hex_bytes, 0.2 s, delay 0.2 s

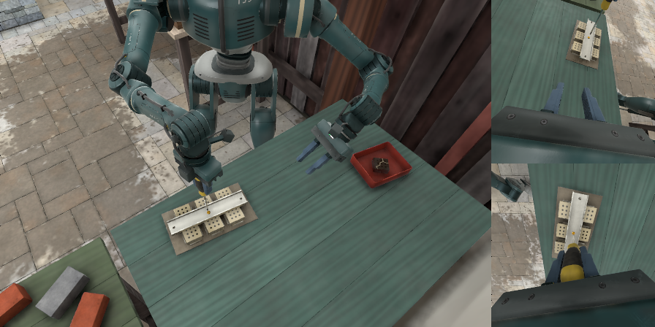R -109 660 412, 0 100 0, 76 0 -65, 27. L 168 697 504, -65 70 -29, -48 -8 87, 36. Base. Camera 837, 0 81 59, 100 0 0

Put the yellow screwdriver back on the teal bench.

7FE8007DF7FD80158EFFF90179D8BF62F8DD8DBAD5800800800
